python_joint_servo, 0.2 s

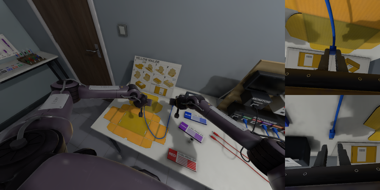R joints 65 18 -82 70 -38 -39 103, 675 -3 64, 62 15 -77, -23 97 0, 23. L joints 69 51 -90 104 -46 -49 132, 581 208 77, 63 9 -77, -14 99 0, 14. Torso joints 746. Base. Head 24 46. Camera 131 34 658, 63 28 -72, 41 -91 0
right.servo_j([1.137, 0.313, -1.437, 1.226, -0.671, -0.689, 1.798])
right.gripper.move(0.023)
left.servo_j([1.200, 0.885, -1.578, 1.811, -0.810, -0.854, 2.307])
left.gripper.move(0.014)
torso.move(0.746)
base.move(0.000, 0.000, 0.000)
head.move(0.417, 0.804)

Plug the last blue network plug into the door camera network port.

right.servo_j([1.130, 0.284, -1.442, 1.179, -0.660, -0.677, 1.780])
left.servo_j([1.199, 0.885, -1.577, 1.814, -0.812, -0.856, 2.309])
left.gripper.move(0.000)
